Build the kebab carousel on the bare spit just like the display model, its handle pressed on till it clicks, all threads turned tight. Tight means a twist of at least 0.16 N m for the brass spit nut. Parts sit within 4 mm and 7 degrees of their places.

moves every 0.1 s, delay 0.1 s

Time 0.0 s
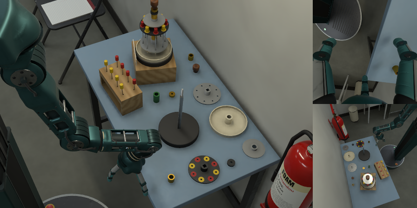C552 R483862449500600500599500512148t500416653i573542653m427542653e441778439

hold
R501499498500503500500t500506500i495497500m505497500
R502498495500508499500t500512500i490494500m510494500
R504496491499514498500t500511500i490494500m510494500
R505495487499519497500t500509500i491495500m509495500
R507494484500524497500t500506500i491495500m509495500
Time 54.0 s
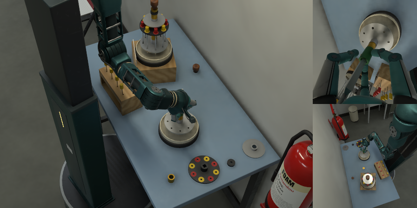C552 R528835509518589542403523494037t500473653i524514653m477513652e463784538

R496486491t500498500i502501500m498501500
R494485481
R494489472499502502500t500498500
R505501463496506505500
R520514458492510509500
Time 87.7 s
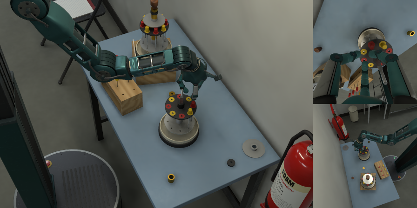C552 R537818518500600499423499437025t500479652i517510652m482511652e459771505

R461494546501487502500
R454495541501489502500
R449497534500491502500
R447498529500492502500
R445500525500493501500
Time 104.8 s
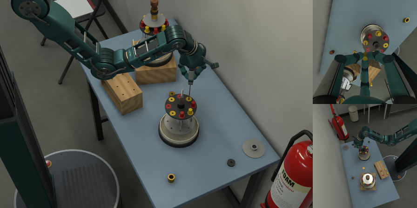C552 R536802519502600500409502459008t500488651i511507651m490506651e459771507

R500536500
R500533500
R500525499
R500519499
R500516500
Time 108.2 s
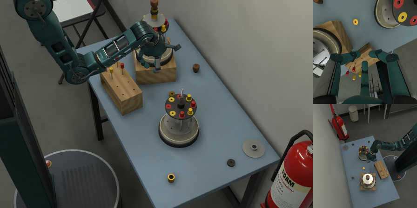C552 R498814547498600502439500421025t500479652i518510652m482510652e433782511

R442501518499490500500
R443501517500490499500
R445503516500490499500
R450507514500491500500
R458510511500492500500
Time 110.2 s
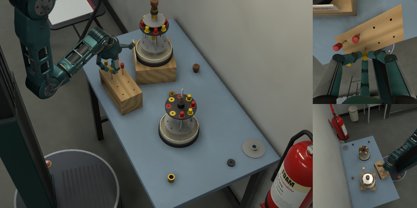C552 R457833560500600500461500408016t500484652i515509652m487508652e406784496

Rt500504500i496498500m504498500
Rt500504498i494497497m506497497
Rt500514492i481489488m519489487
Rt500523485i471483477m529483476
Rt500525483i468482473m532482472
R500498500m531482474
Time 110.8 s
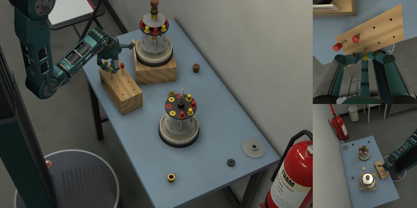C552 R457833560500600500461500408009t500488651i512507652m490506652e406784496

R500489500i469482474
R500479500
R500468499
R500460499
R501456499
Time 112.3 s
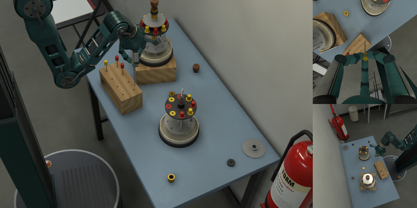C552 R485795533500600501428501430008t500489651i512507651m490506651e426783508

R546487458500518499500
R546487458500519499500
R544488460499518499500
R539490464499516500500
R534493469500514499500
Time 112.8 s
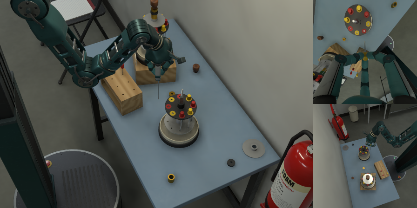C552 R508789512501600501410501457008t500489651i512507651m490506651e445778504

R525499478500510499500
R516504485499507499500
R508504493
hold
R500500500
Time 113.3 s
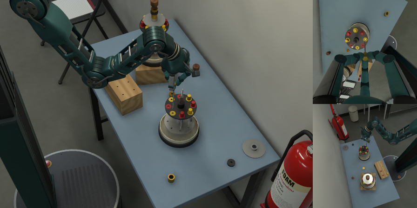C552 R520789501501600500404501473008t500489651i512507651m490506651e453775500

hold
hold
R500503500500500501500
R501506500500500502500
R501508500t500523485i468482474m531483474
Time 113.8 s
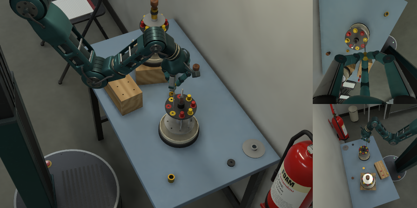C552 R520789501501600500404501473008t500489651i512507651m490506651e453775500

R501508499
R500508499
R500508500m531484474
R500510500m531484474
R500512500m531484474
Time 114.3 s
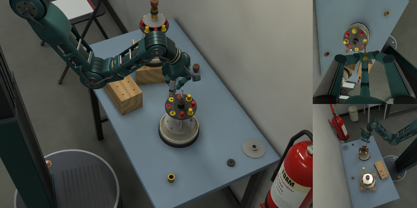C552 R520794501500600500404500473008t500489651i512507651m490506651e451776501

R500518500m531484474
R500524501m531484474
R500531501m531484474
R500536500m531484474
R499536500500500500500m531484474
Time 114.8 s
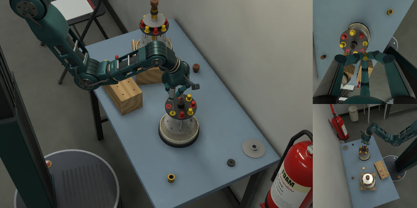C552 R521806501499600500404499473008t500489651i512507651m490506651e446778501

R499532500m531484474
R500525500i468482473m531484474
R500519500m531484474
R500516500m531484474
R500516500m531484474
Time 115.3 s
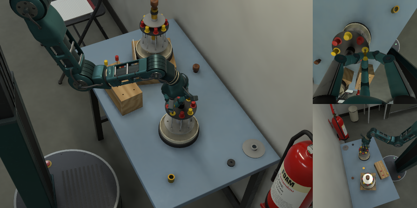C552 R520820501499600500404499473008t500489651i512507651m490506651e441780502

R500515500m531484474
R500513500t500518489i475486481m525487482
R500508500t500506497i491495495m509495495
Rt500499500i501500500m499500500
Rt500499500
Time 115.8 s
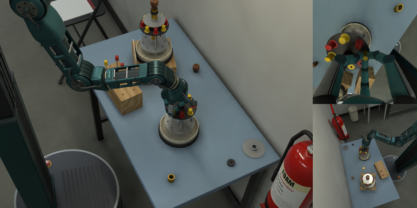C552 R520826501499600500404499473010t500488651i513507652m489506651e439781502

Rt500499500i501501500m499501500
Rt500499500
Rm499500499
Rt500499499i500500499
hold
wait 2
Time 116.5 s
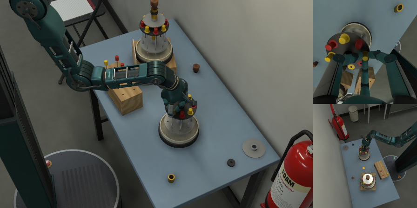C552 R520827501499600500404500473014t500485651i514508651m487507651e439781502

Rt500501500
hold
R500498500t500498500i502501500m498501500
R499490500
R496482499501498499500t500498501m497502501
R482484497503492497500t500497501i501501501m497502501
R466491499505485495500t500497501i501501501
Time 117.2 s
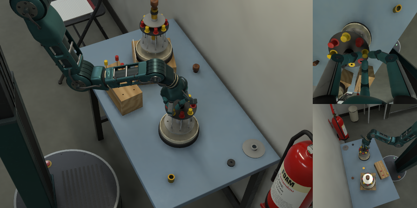C552 R520823501500600501404500472018t500483651i516509651m486508651e439781502

R457496516505481496500t500497501m498501501
R457497537504479498500i501501501
R461498550502480499500m499501501
R465497553501481500500
R467497554500482500500
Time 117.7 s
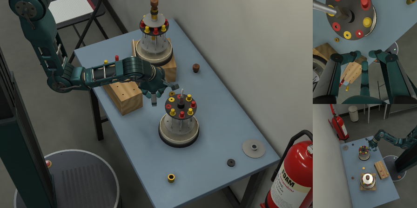C552 R500819513505600508418509443024t500480652i518510652m483510652e421784504

R467496554500483500500
R467495554499483500500
R467495555498483500500
R467496556497484501500
R469498555496486502500
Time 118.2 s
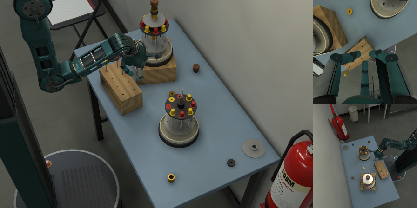C552 R483817541504600507440507420024t500480652i518510653m482510653e412784504

R472501550496488502500
R477504542497490502500
R483509529498493501500
R490511517500496501500
R495508508501498501500
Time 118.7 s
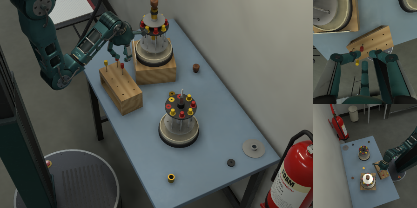C552 R469819565501600499459500409024t500480652i518510653m482510653e416784507

hold
R501500500500500500500
R501500500
hold
R500502500
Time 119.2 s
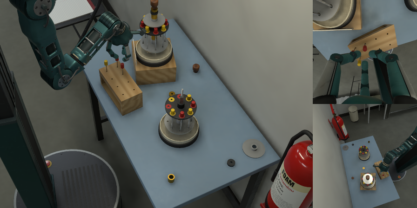C552 R469820566500600500459500409024t500480652i518510653m482510653e417784507

R500510500
R500519500
R500523500
R500522500t500502501i497498500m503498500
R500518500t500504501i495497500m505497500
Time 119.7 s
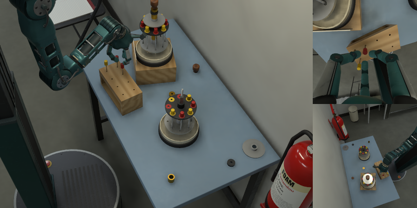C552 R469827566500600500459500409024t500480652i518510653m482510653e415784506

R500514500t500505500
Rt500506500i495497500m505497500
R500502499t500506500i495497500m505497500
Rt500505500i497498500m505497500
Rt500506496i492495495m508495495
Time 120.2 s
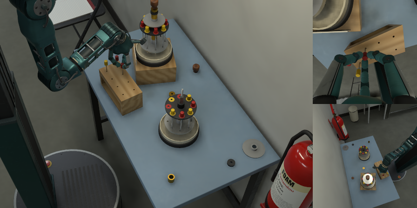C552 R469833566500600500459500409012t500486653i513507653m487507653e414784505

R500501500t500516490i479488485m521488485
Rt500525483i468482473m532482473
Rt500527482i467481471m533481471
Rt500526483i467481472
R500498500
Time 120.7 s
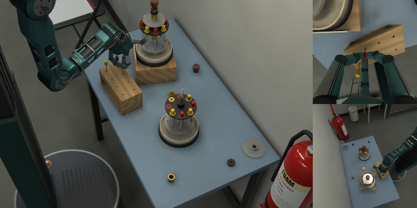C552 R469833566500600500459500409008t500488652i511506652m489506652e414784505

R500489500
R500479500
R500467499
R500459499
R501455499
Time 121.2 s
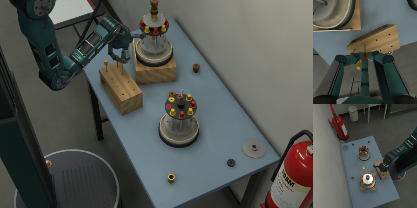C552 R469823566500600500459500409008t500488652i511506652m489506652e415784506

R503456497
R515459489
R529465479
R541473470500499501500
R547481465
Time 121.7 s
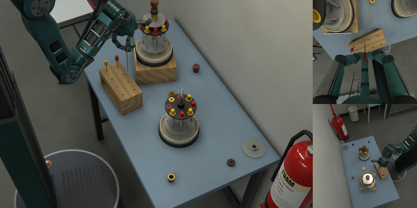C552 R477802560500600500460501409008t500488652i511506652m489506652e424783512

R549485463499499500500
R549485463499499499500
R549485464500498499500
R549485464
R549485464
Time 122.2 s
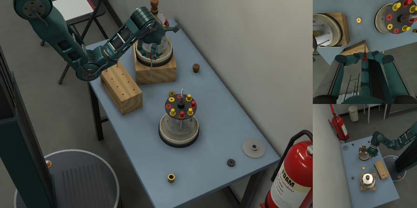C552 R502794541500600501462501407008t500488652i511506652m489506652e444779512

R548485465500499500500
R543487468
R536491473
R527497480
R517503487499499499500
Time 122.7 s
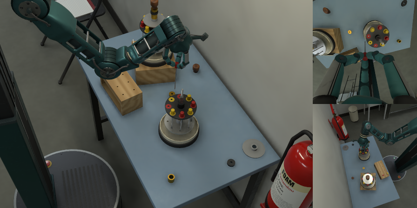C552 R524787524500600501463501407008t500488652i511506652m489506652e463769506

R508504494
R502501498500500499500
hold
R500500501
hold
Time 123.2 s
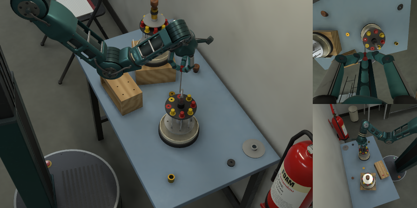C552 R527788521500600501464501407008t500488652i511506652m489506652e466767504

R500503501499500502500
R500505500499500504500
R501507500499500503500
R501508500499500502500
R500508500
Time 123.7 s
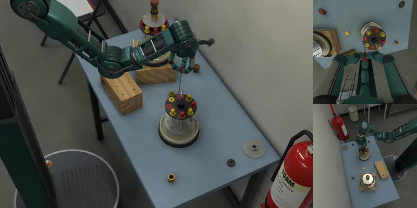C552 R528791522497600500464498407008t500488652i511506652m489506652e466766505

R500508500
R499510500
R499513500
R500517500
R499527500t500525484i467482473m533483473
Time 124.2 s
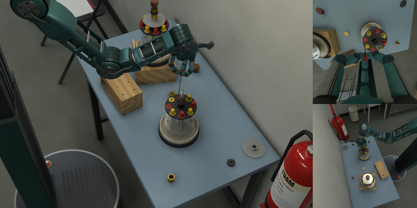C552 R528794522497600500464498407008t500488651i511506652m490506652e465767505

R498542500
R500552500
R501550500i472484476m524486480
R502535500
R498525499t500496503i503502503m494503505
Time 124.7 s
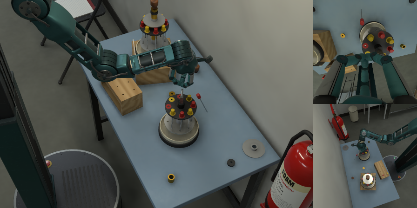C552 R528814522495600499464497407000t500493649i506503649m496502647e460771505

R497518499t500498503i501500503m497502505
R499515500t500500502
R502516501t500504501i497498501m501499502
R502515501t500505500i496498500m504498500
R501509500t500506497i492495496m508496496
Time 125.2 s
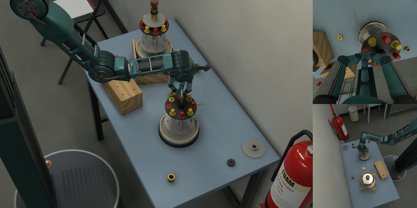C552 R528824522496600499464498407000t500492653i508504654m493504653e458772505

Rt500506497m507496496
Ri493496496
Rt500505498m506497497
hold
hold
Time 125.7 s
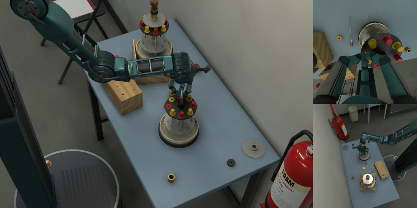C552 R528825521496600499464498407000t500492653i507504653m493504653e458772505

hold
hold
hold
Ri494497497
hold
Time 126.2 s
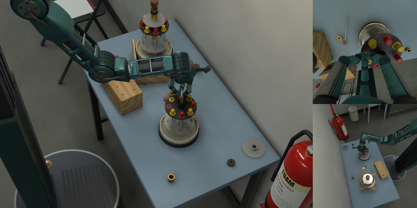C552 R528825522496600499464498407000t500492653i507504653m493504653e458772505

hold
hold
hold
R497497508500502500500t500504498m505497497
R493495518500504500500t500500498i498499497m501499498
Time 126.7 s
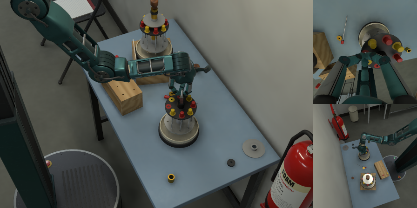C552 R528825522496600499463498407000t500492653i507504653m493504653e458772505

R488502529500506500500t500491499i507504499m492504499
R484514537499509499500t500484500i514508500m486508500
R479528540499511499500t500485500i514508500m486508500
R478538538500512499500t500491500
R478546535500513498500i504502500m496502500
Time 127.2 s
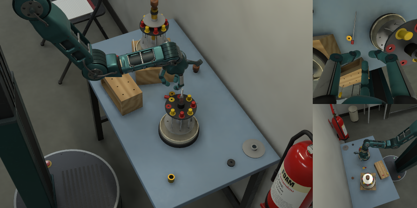C552 R520832539496600499450497413028t500477652i519511652m481511652e450776511

R480548532500513497500
R483546526501511497500
R488540520501508498500
R493532513501505498500
R497523507
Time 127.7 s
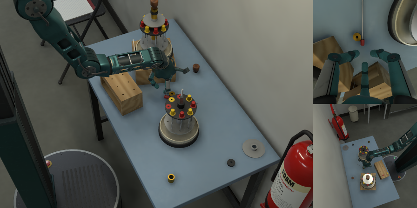C552 R512855553499600499434499424032t500475652i521512652m479512652e442779515

R499512502501501499500
hold
hold
R500500500500500500500
hold
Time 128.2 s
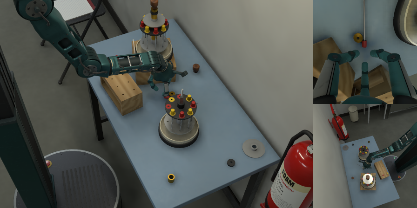C552 R511859554500600500433500426032t500475652i521512652m479512652e442779516

hold
R500508500
R500515499500499500500
R500518499
R500516500
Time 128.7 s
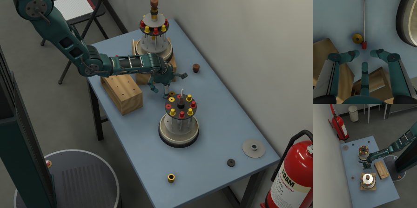C552 R511863554500600500434500425032t500475652i521512652m479512652e444778517

R500514500
R500512500
R502509500
R503506500
R505503499
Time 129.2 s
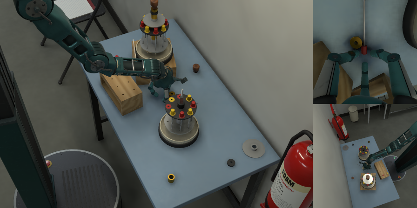C552 R511870554500600500434500425032t500475652i521512652m479512652e449775519

R506501499
R506500500
R506500500
hold
R502500500
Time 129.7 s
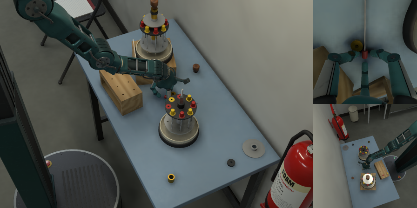C552 R514870554500600500434500425032t500475652i521512652m479512652e454773520

hold
Rt500504500i496498500m504498500
hold
Rt500504500i496498500
Rt500504500i496497500m504498500
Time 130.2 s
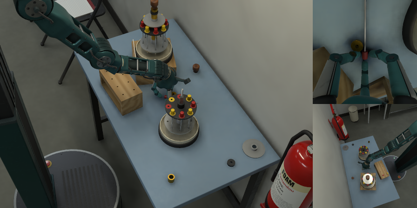C552 R515870554500600500434500425026t500479652i518510652m482511652e455772521

Rt500504500i496498500m504498500
Rt500504500i496497500m504498500
Rt500504500i496497500m504498500
Rt500499500i499500500m504498500
Rt500499500m504498500
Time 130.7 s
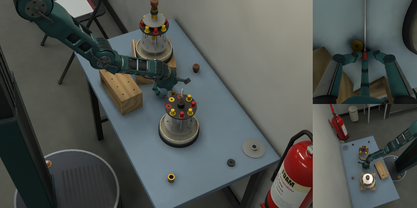C552 R515870553500600500434500425016t500483653i514508653m487508652e455772521

Rm504498500
R500501500m504498500
Rm504498500
Rt500501499i499499499m501500499
Rt500505498i493496497m505497497
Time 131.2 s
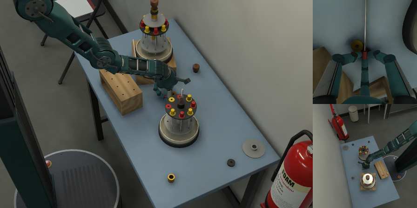C552 R515870554500600500434500425013t500482653i514508653m492505652e455772521

Rt500510496i488493494m509495494
Rt500511495i486492492m512493492
Ri488493493
hold
Rt500507497i492495496m506496496
hold
